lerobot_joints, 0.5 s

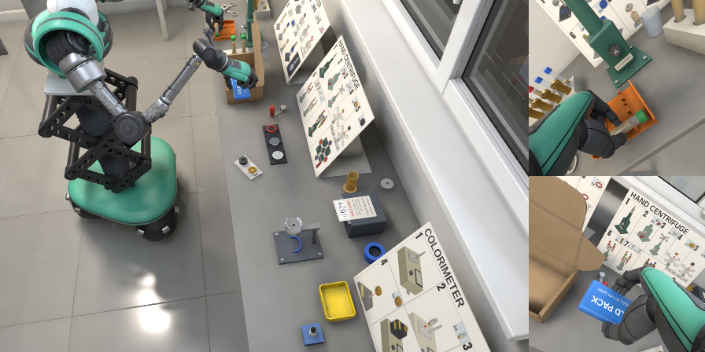R joints 40 37 -12 109 41 -90 27, 560 -244 943, 0 17 -99, 100 0 0, 51, tips 15 14 124, 24 80 125, 7 80 126, -10 43 56, -22 41 51. L joints 12 53 -8 104 44 -58 15, 519 357 780, 2 0 -100, -100 7 -2, 2, tips 15 -35 124, 16 -59 125, 6 -45 63, -10 -43 56, -22 -42 51. Torso joints 221. Base. Camera 462 -1426 1933, 9 61 -78, 99 -16 -1
{"right_j1.pos": 40.3, "right_j2.pos": 36.6, "right_j3.pos": -12.3, "right_j4.pos": 108.9, "right_j5.pos": 40.9, "right_j6.pos": -89.9, "right_j7.pos": 26.9, "right_grip.pos": 53, "right_thumb_x.pos": 15.0, "right_thumb_y.pos": 14.0, "right_thumb_z.pos": 124.2, "right_index_x.pos": 24.0, "right_index_y.pos": 79.9, "right_index_z.pos": 125.3, "right_middle_x.pos": 6.8, "right_middle_y.pos": 80.1, "right_middle_z.pos": 125.8, "right_ring_x.pos": -9.9, "right_ring_y.pos": 42.9, "right_ring_z.pos": 55.9, "right_little_x.pos": -21.8, "right_little_y.pos": 41.4, "right_little_z.pos": 51.2, "left_j1.pos": 11.8, "left_j2.pos": 52.8, "left_j3.pos": -8.1, "left_j4.pos": 104.5, "left_j5.pos": 43.8, "left_j6.pos": -58.1, "left_j7.pos": 14.8, "left_grip.pos": 2, "left_thumb_x.pos": 15.2, "left_thumb_y.pos": -35.4, "left_thumb_z.pos": 123.8, "left_index_x.pos": 15.9, "left_index_y.pos": -59.2, "left_index_z.pos": 125.1, "left_middle_x.pos": 6.3, "left_middle_y.pos": -45.0, "left_middle_z.pos": 62.8, "left_ring_x.pos": -9.9, "left_ring_y.pos": -42.8, "left_ring_z.pos": 55.6, "left_little_x.pos": -22.2, "left_little_y.pos": -42.0, "left_little_z.pos": 51.0, "t1.pos": 220.7, "forward.pos": 0.0, "left.pos": 0.0, "turn_left.pos": 0.0}

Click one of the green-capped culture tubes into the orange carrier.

{"right_j1.pos": 40.5, "right_j2.pos": 36.6, "right_j3.pos": -12.3, "right_j4.pos": 109.0, "right_j5.pos": 40.9, "right_j6.pos": -90.1, "right_j7.pos": 26.9, "right_grip.pos": 38, "right_thumb_x.pos": 15.8, "right_thumb_y.pos": 31.9, "right_thumb_z.pos": 121.2, "right_index_x.pos": 23.4, "right_index_y.pos": 71.1, "right_index_z.pos": 124.6, "right_middle_x.pos": 6.5, "right_middle_y.pos": 70.8, "right_middle_z.pos": 124.2, "right_ring_x.pos": -10.0, "right_ring_y.pos": 43.2, "right_ring_z.pos": 55.8, "right_little_x.pos": -21.1, "right_little_y.pos": 40.6, "right_little_z.pos": 51.9, "left_j1.pos": 11.9, "left_j2.pos": 53.2, "left_j3.pos": -7.9, "left_j4.pos": 104.9, "left_j5.pos": 44.7, "left_j6.pos": -59.1, "left_j7.pos": 14.8, "left_grip.pos": 0, "left_thumb_x.pos": 15.2, "left_thumb_y.pos": -34.3, "left_thumb_z.pos": 123.8, "left_index_x.pos": 15.8, "left_index_y.pos": -59.3, "left_index_z.pos": 125.1, "left_middle_x.pos": 6.3, "left_middle_y.pos": -45.0, "left_middle_z.pos": 62.9, "left_ring_x.pos": -10.0, "left_ring_y.pos": -42.7, "left_ring_z.pos": 55.6, "left_little_x.pos": -21.6, "left_little_y.pos": -41.4, "left_little_z.pos": 51.2, "t1.pos": 219.9, "forward.pos": 0.0, "left.pos": 0.0, "turn_left.pos": 0.0}
